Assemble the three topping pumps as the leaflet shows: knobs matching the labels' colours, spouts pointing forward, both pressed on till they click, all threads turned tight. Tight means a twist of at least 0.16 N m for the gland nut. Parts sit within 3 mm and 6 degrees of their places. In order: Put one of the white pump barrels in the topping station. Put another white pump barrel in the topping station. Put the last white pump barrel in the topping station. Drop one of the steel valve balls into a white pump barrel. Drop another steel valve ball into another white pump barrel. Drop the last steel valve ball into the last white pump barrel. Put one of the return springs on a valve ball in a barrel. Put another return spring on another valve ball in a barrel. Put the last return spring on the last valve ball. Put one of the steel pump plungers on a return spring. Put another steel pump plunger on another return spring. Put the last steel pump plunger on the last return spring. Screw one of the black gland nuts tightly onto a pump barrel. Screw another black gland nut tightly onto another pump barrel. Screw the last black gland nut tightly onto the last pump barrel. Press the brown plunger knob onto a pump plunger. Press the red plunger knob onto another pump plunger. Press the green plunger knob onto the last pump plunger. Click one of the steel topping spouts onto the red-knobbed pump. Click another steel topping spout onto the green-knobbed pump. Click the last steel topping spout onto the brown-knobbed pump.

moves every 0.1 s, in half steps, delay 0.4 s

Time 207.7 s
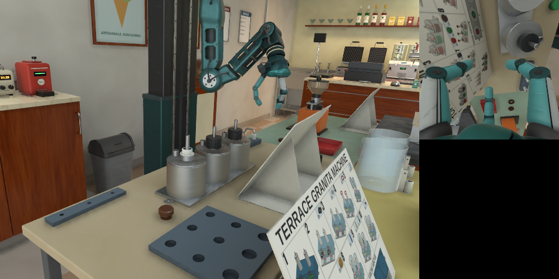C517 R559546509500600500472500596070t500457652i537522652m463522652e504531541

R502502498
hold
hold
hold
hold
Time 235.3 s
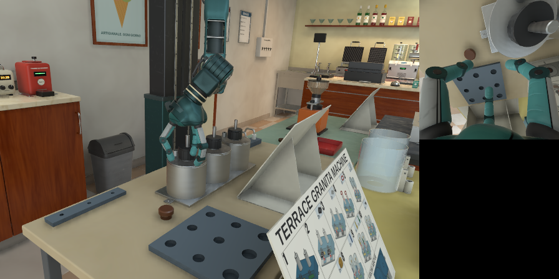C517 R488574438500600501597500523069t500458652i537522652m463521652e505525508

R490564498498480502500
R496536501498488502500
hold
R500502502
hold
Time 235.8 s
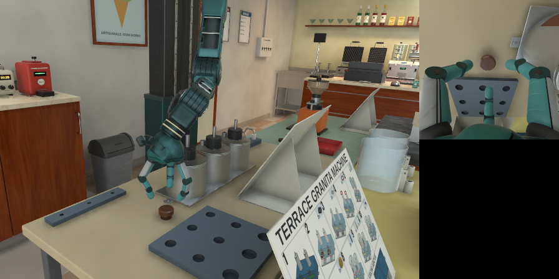C517 R477596429501600501587499549070t500457652i537522652m463521652e500521501

R502504500t500502500i498499500m502499500
R502522498t500504500i496498500m504498500
R505540495
R503538497t500504500i496498500m504498500
R502524498t500505500i493496499m507496499
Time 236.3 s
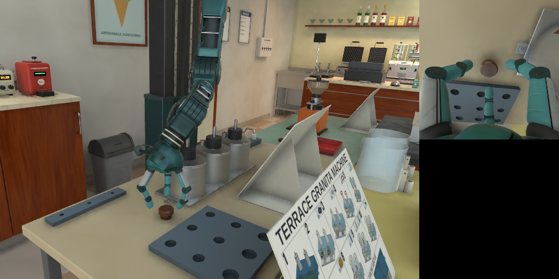C517 R476600429500600500584500554070t500457652i537522652m463521652e500521500

R500510500t500501500i498499500m501499500
Rt500504500i494496499m506497499
Rt500499501i502501501m498501501
hold
Rt500502501i499499501m501500501
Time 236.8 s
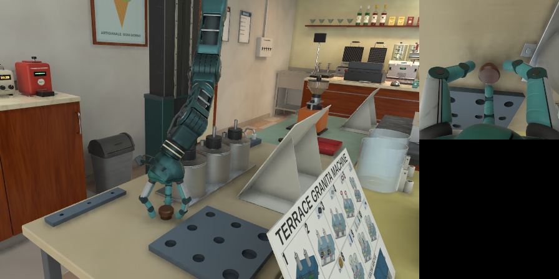C517 R477608428500600500584500554058t500462652i532519652m468519652e499518495

Rt500505500i495497500m504498500
Rt500506500
Rt500506500i495497500m505497500
Rt500506500i495497500m504497500
Rt500506500i495497500m504498500
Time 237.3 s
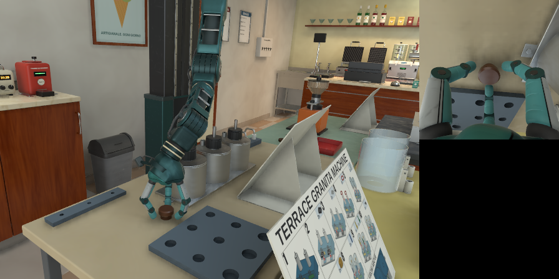C517 R477608428500600500584500554056t500464653i531518653m469518653e499518495

Rt500503500i495497500m504497500
Rt500501499i499500499m505497500
Rt500506498i493496497m505497498
Rt500511496i487493494m511494495
R500498500
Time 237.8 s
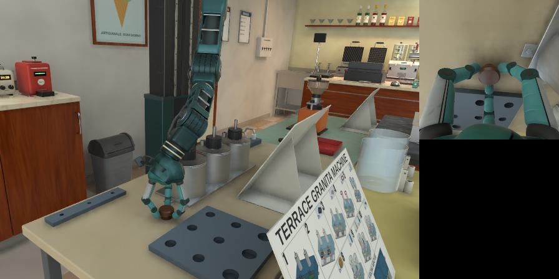C517 R477608428500600500584500554039t500472653i524514653m475514653e499518495

R500486500
R500468500
R499442504
R501420504
R504408511t500511496i488492495m511494495
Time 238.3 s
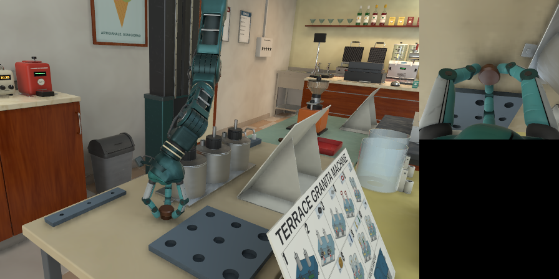C517 R477607428500600500584500554037t500473653i523513653m477513652e499518495

R505404515t500512495i486491494m512493494
R507404524t500513495i485491493m514492494
R509408531t500514495i484490493
R511414541m514492494
R514422554t500513495i484490493
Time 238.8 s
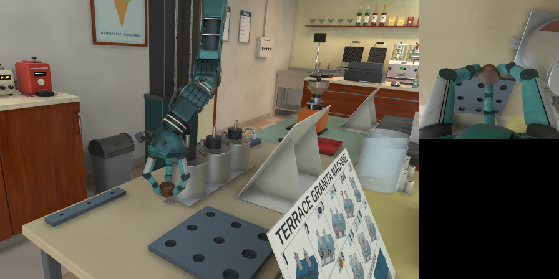C517 R478588430500600499584501554037t500473653i523513653m477513652e500523504

R519432570
R521444579
R524454585
R524462585
R521478579
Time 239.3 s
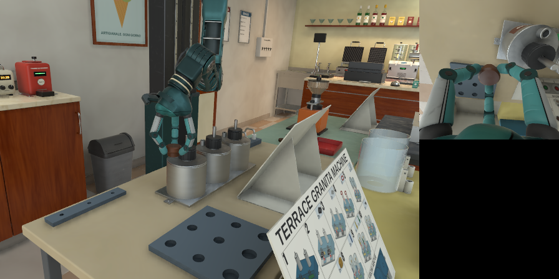C517 R481565441500600499584501554036t500474653i523513652m477513652e502527513

R518494566
R510510539
R503520513t500511496i487491494m512493495
R502516500502500498500t500510497i489493496m510494496
Ri489493496
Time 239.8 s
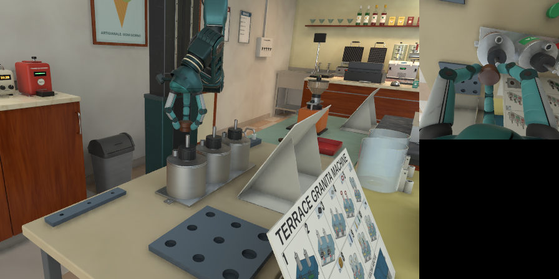C517 R486555463500600499584501554036t500474653i523513652m477513652e504530528

hold
R500500500t500510496i489492495
Rt500512496i486491494m512493495
R498502500t500517492i480487489m519489490
R498506500t500518492i478487489m520488490
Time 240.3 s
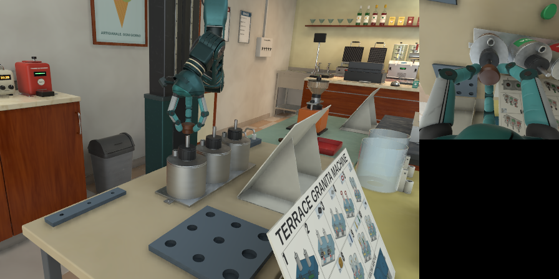C517 R487558466500600500584500554037t500474653i523513653m477513652e505531534

R498508500i479487489
R500508500i479487489m520488490
R500508500
R500508500
R500508500
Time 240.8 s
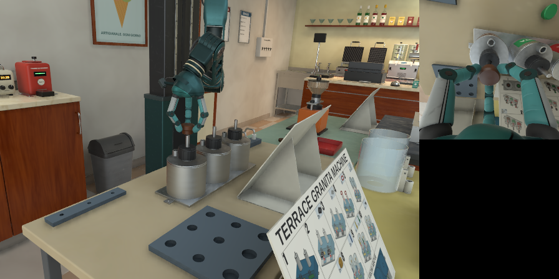C517 R487559466500600500584500554036t500474653i523513652m477513652e505531534

R500508500
hold
hold
hold
R500506500
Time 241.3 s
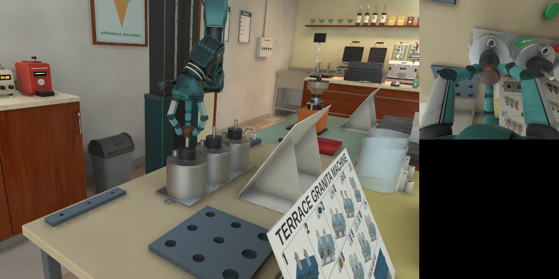C517 R487561466500600500584500554036t500474653i523513652m477513652e505531535

R500512500
R500516500
R500518500t500519492i478486488m522487489
R500522500500500500500t500521491i475484486m524486487
R500524500t500523489i472484484m527484485
R500524500t500524488i471483482m528484483
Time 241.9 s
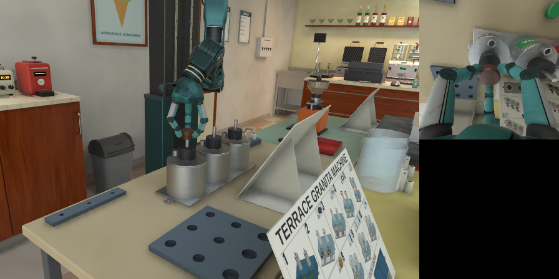C517 R487563466500600500584500554036t500474652i523513652m477513652e505531536

R500520500i471483483m528484484
R500508500
R500498500
R498496500
hold
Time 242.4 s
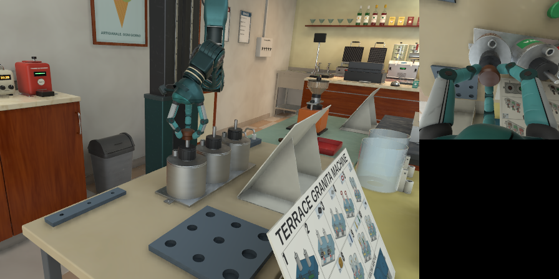C517 R487564466500600498584501554035t500475652i522513651m477513651e505531537

Rt500519492i477487488m522488489
Rt500517493i479488489m520488490
Rt500513495i484491493m515491493
R500498500t500505498i494497498m506497498
Rt500500499i501500500m499500500
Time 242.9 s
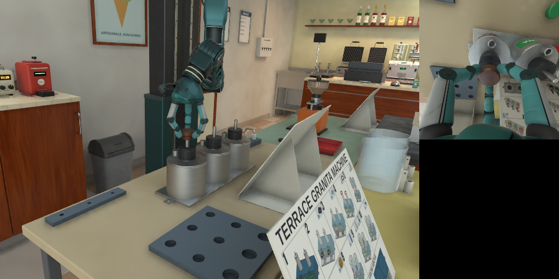C517 R487563466500600500584500554035t500475652i522513652m477513651e505531536

R500498500t500499500
R500492500t500499500i501501500m499501500
R500472500t500498500i501501500m499501500
R504454501500498500500t500495500i505503500m495503500
R523450499497488503500t500492500i507504500m492504500
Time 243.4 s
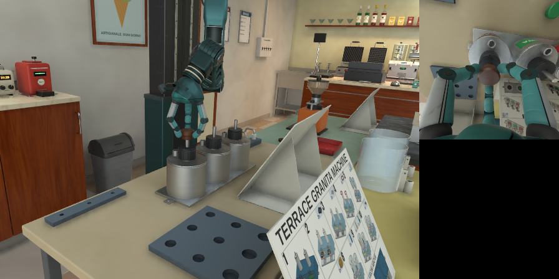C517 R487563466500600500584500554039t500473652i524514652m476514652e505531536

R545454500496478507500t500493500m494503500
R563464502494472509500
R571474504494470509500i502501500
R571482504492472506500
R571482502492472506500
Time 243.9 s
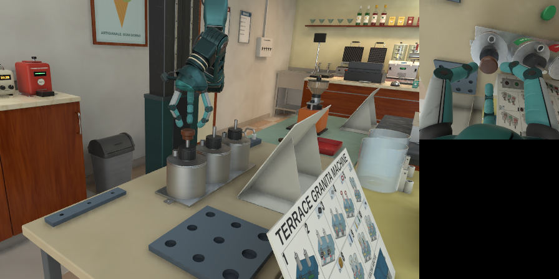C517 R490554466498600498581503559052t500466653i529517653m470517652e505531533

R572482500492472506500
R570484499493472505500
R559486501493476503500
R547488500493480503500
R529492500496488501500
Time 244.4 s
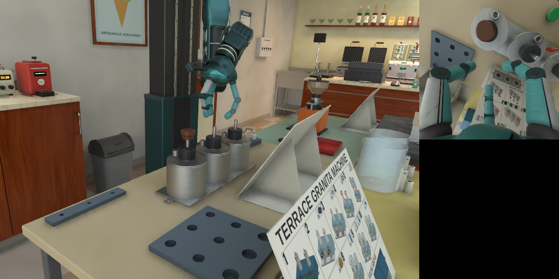C517 R509547466491599490562513577057t500463652i532518653m468518652e506531536

hold
hold
hold
hold
R500502500
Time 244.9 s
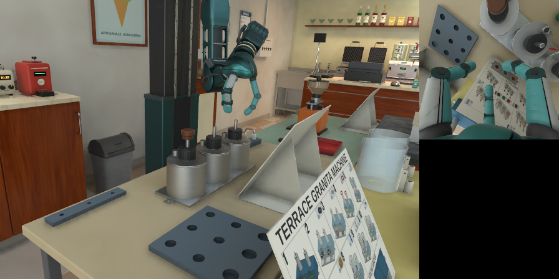C517 R521544466490598483547520586057t500463652i532518653m468518652e507531536

R500510502e500510500
R500524502e500526500
R500540500e500538500
R500550498e497542503
R500552500e497542505
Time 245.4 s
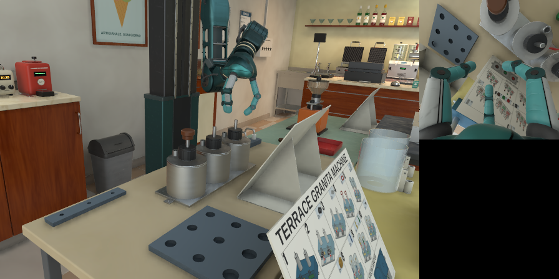C517 R521544466491598483547519586057t500463652i532518653m468518652e507531536

R500548500e497542503
R500542500e500542500
R500540500e500542498
R500532500e503542495
R500518500e506532491
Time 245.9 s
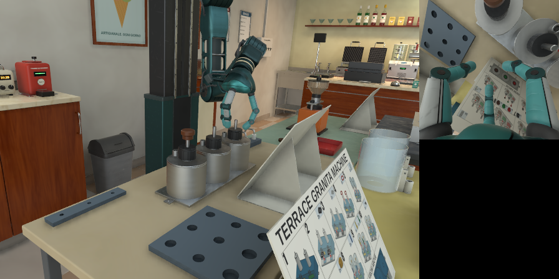C517 R521556466491598483548519586057t500463652i532518653m468518652e507540537

Re503512495
hold
hold
hold
R522512530500490500500
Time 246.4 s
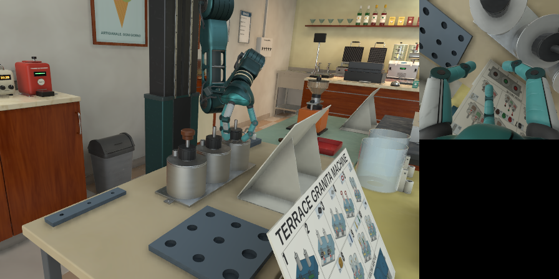C517 R521564466491598483547519586057t500463652i532518653m468518652e507551536

R545526557500478500500
R557532574500472500500
R564532578500470500500
R568530579500470500500
R570528579502470498500
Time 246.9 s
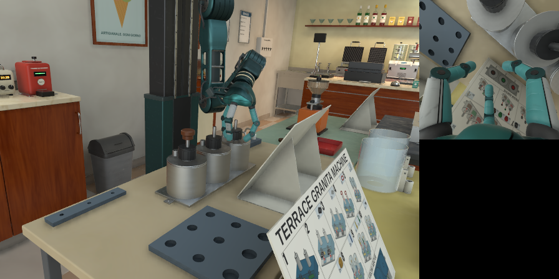C517 R524566470492598483543519588057t500463652i532518653m468518652e506551538

R572522580502472498500
R574516580502472498500
R574508582502472498500
R573502584502472498500
R569496585502472498500
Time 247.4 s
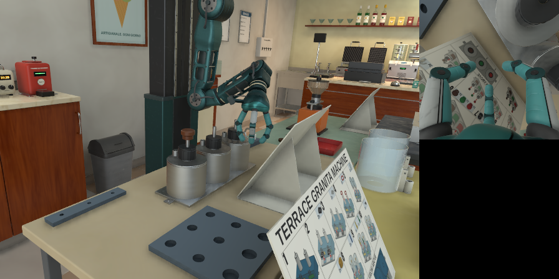C517 R542573491496598480517520596057t500463652i532518653m468518652e495550545

R569492587502472498500
R569492587502472498500
R569492585502470500500
R571492586502468500500
R573494584502468498500
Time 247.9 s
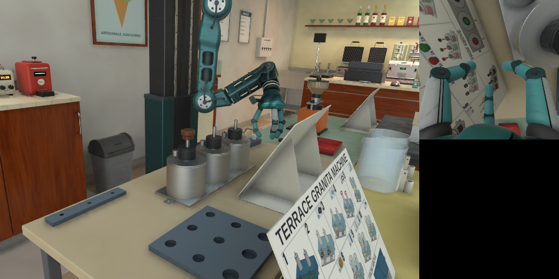C517 R561574514501598480492520598057t500463652i532518653m468518652e499551540

R576498581502466498500
R577502577502464500500
R580508573502464500500
R583514568502464498500
R587520561502464498500
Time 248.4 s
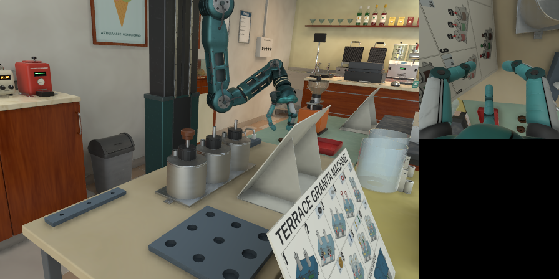C517 R580573537507598481465520591057t500463652i532518653m468518652e513550543

R591526551502464498500
R596534536502464498500
R598540518500466498500
R595544495500472498500
R592548475502478498500
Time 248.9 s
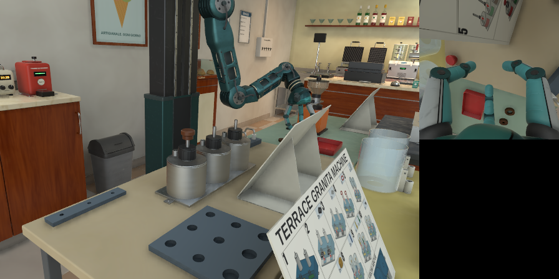C517 R602576555511598485437519575057t500463652i532519653m468518652e527547550

R586550456503484497500
R576548445501490496500
R558540443500494498500
R545532447
R533526454
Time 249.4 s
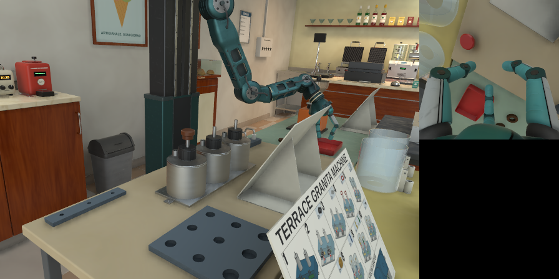C517 R627588556514598489419518556057t500463652i532519653m468518652e541542552

R524520464
R513510478
hold
hold
R500500500
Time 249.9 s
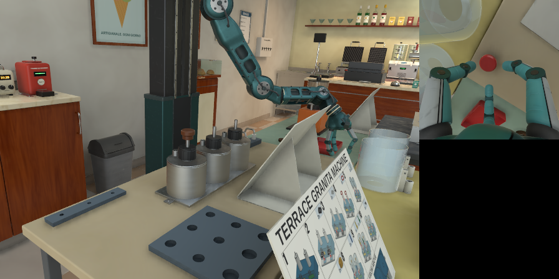C517 R641598543515598490417518553057t500463652i532519653m468518652e552536548

hold
R502504500
R502528502
R501550504
R501546504
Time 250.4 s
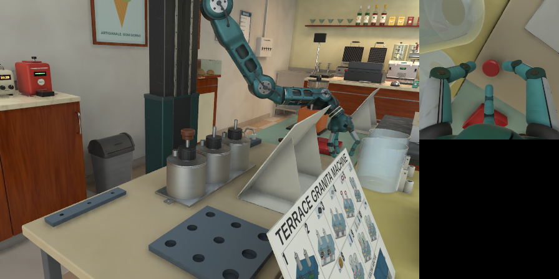C517 R642599541516598490417519553057t500463652i532519653m468518652e554535547

R500528502
R500510500500498498500
R500502500
hold
hold
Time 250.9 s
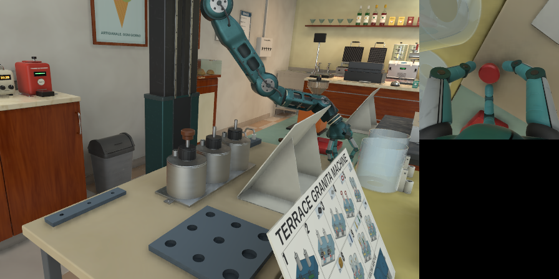C517 R642607542515598489417519553057t500463652i532519653m468518652e556533548

R500500500t500505500i495497500m504498500
hold
Rt500505500
Rt500505500i495497500m504498500
Rt500505500i495497500m504498500
Rt500505500i495497500
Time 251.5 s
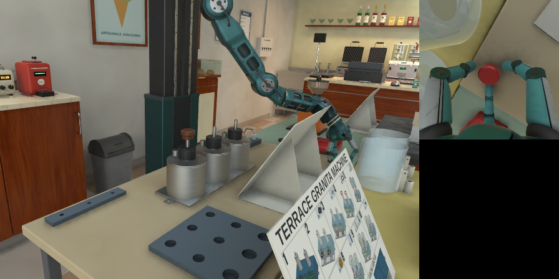C517 R642608542516598490417519552056t500464652i531518653m469518652e556533548

Rt500505500i495497500m504498500
Rt500499500i500500499
Ri500500499m501500500
Rt500506498i492495497m505497498
Rt500511496i487493495m510494496
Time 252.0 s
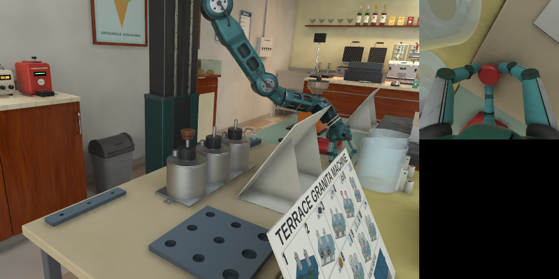C517 R642608542516598490417519552040t500472653i524514653m475514652e556533548

Rt500510497i488493496m509495496
R500492500t500509497i488493495m510494496
R500478500
R497454503500502500500
R490426510500504500500
R485406511500506500500t500510497i487493495m511494496
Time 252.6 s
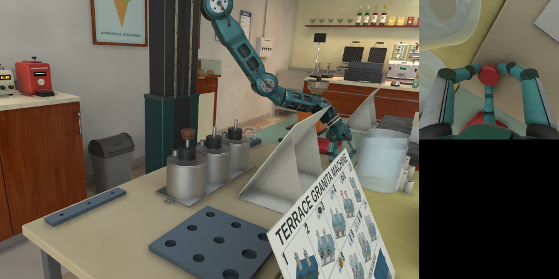C517 R642608542516598490417519552037t500473652i523513652m476514652e556533548

R487398505500508502500t500511496i486492494m512493495
R495396493500510502500t500512496i484491493m514492494
R504396482500512502500i483491493m515492494
R510398474500512502500i483491493
R512400466500512502500t500512495i484491493
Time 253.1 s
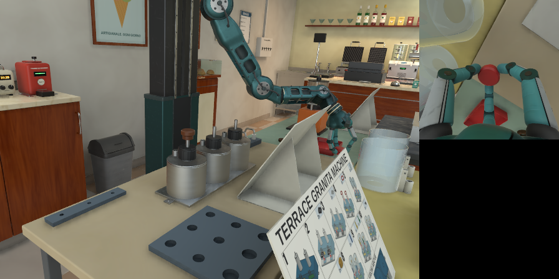C517 R640593544517598490419520555037t500473652i523513652m477514652e551537548

R505402458500510500500
R493408451500506500500t500511496i486493494m512493495
R476418441500506500500t500509497i487494495m511494496
R462430432500508502500t500511496i486493494m512493495
R453442428500508502500t500512495i484492493m514492494
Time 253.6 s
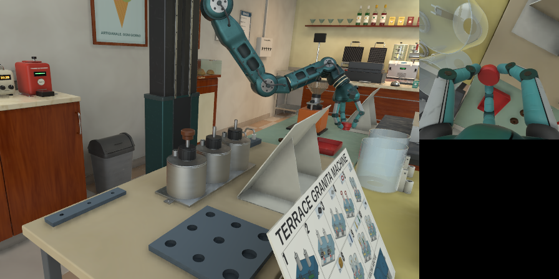C517 R641565539515598488425519563037t500473652i523513652m477513652e557533547

R447448427500508500500i483492493m515492493
R443452426498508500500i483492493
R443454426498510502500i483492493
R445454426500510502500i483492493
R453454428500508502500i483492493
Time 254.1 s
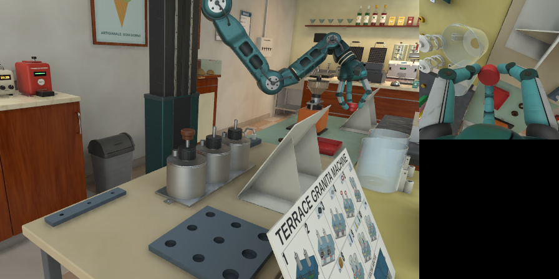C517 R634544522514598487429519568037t500473652i523513652m477513652e560531541

R463458436500506502500t500511496i485494494m512493495
R475464449t500509497i487495495m511494496
R487476466500502500500i488495495m510495496
R495490487i487495495
Ri487495495
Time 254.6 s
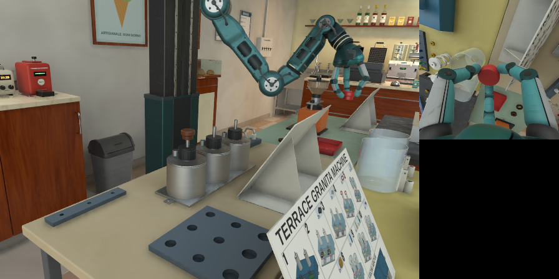C517 R619532502513598486435520573037t500474652i523513652m477513652e560530530

Ri487495495
Ri487495495
Ri487495495
R500500498i487495495
Ri487495495 B495500502
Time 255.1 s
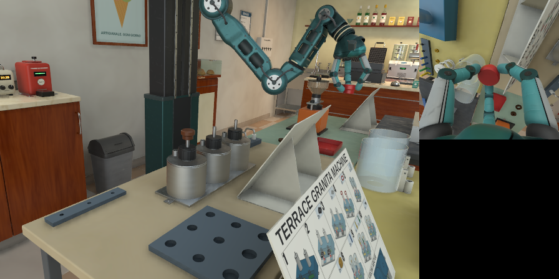C517 R616526495513598486436519574037t500473652i523513652m477514652e561528525

Ri487496495 B485500506
Ri487496495 B474500508
Ri487496495 B464500506
Ri487496495 B455500508
Ri487496495 B447500512
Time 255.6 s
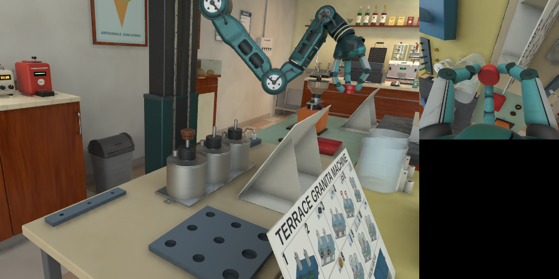C517 R616527496513598486435519574037t500473652i523513652m477514652e561528526

Ri487496495 B441500516
Ri487496495 B437500519
Ri487496495 B434500522
R499498504i487496495 B432500523
Rt500509497i487496495 B433500524
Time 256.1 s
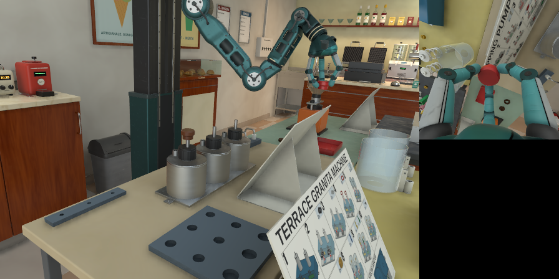C517 R599526518514598486431519569037t500473652i523513652m477514652e545528542

Ri487496495 B435500524
Ri487496495 B440500523
R502502496i487496495 B446500522
Ri487496495m511494495 B453500520
Ri487496495 B461500517
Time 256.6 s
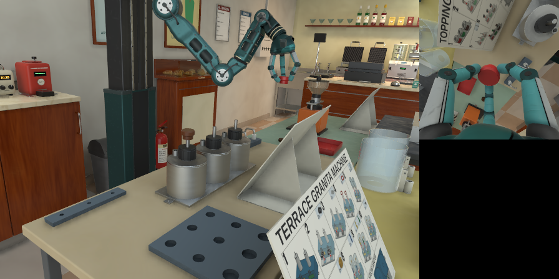C517 R571526548515598487425520563037t500473652i523513652m477514652e516528566

Ri487496495 B471501513
R504502495i487496495m511494496 B482501508
Ri487496495 B492501505
Ri487496496
Ri487496495
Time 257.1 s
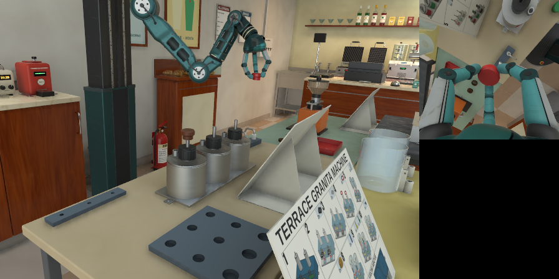C517 R550526568516598488421520558037t500473652i523513652m477513652e492528584

Ri487496495
Ri487496495
Ri487497495
R497498501t500508497i487497495
Ri487497495
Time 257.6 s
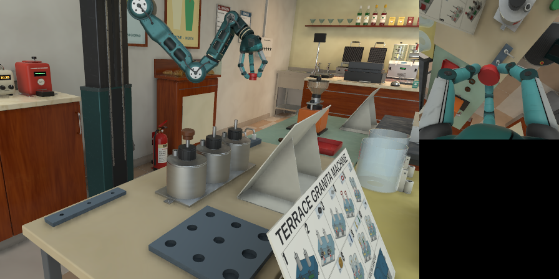C517 R548527570516598489420519557037t500473652i523513652m477514652e487528587

Ri487497495
Ri487497495
R498500499i487497495 B500500500
R489510481500504500500i487497496
R481524457500508500500i487497496
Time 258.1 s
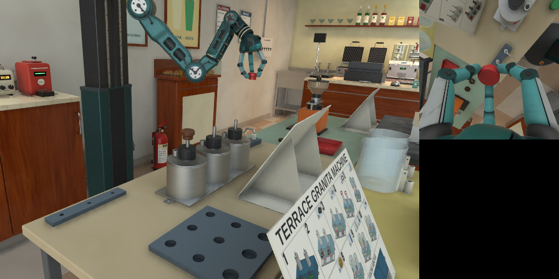C517 R547526570516598489420520557037t500473652i523513652m477514652e487528587

R475536438500512500500i487497496
R470542427500514500500i487497495
R468544421500514500500i487497495
R465544422500514500500i487497495
R465546422500514500500i487497496
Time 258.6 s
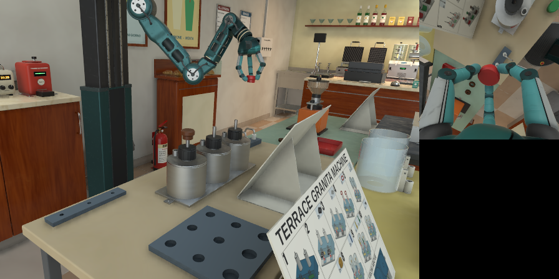C517 R545530564515598488422519560037t500473652i523513652m477513652e485530584

R467546423500514500500i487497496m512493495
R469546424500514500500i487497496
R469546424498516499500i487497496
R472548435498514499500i487497495
R478548451500512500500t499510497i485496495m513493495
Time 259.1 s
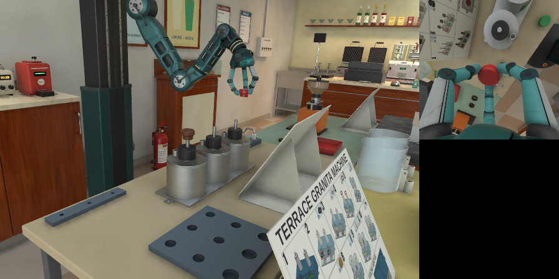C517 R536542543514598487431519570037t500473652i523513652m477513652e474537575

R487542473t499511496i483495494m514492494
R496532491t499508497i487497496m512493495
R500516500i487497496
Ri487497496
Ri487497495
